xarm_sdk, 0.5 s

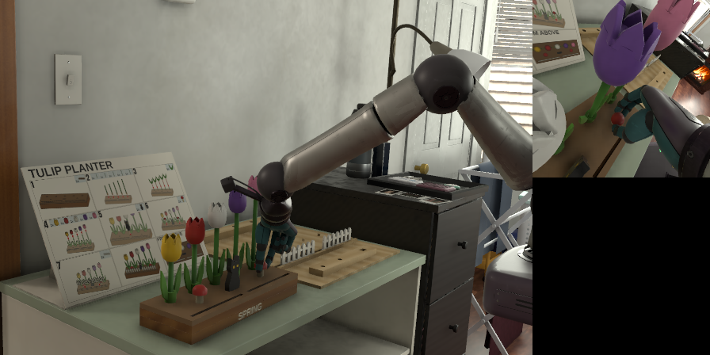R 595 217 78, 16 7 -98, 39 -92 0, 21, tips 14 27 124, 24 63 126, 6 63 126, -10 43 56, -22 42 51. Base. Camera -197 1248 495, 60 -78 -17, -79 -61 5
arm.set_servo_cartesian([595.0, 217.0, 78.1, -179.9, -10.3, 22.8])
arm.set_gripper_position(184)
arm.move_thumb(14.0, 27.4, 124.5)
arm.move_index(23.9, 63.4, 125.8)
arm.move_middle(5.7, 63.1, 125.6)
arm.move_ring(-9.7, 42.6, 56.0)
arm.move_little(-21.9, 41.9, 50.6)
base.move(0.0, 0.0, 0.0)

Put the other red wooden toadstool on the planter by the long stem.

arm.set_servo_cartesian([594.9, 216.2, 74.0, -179.9, -10.2, 22.8])
arm.set_gripper_position(52)
arm.move_thumb(15.6, 38.8, 121.5)
arm.move_index(22.8, 56.3, 123.6)
arm.move_middle(5.7, 58.7, 123.8)
arm.move_ring(-9.8, 42.7, 55.8)
arm.move_little(-21.6, 41.9, 50.6)
base.move(0.1, 0.0, 0.0)
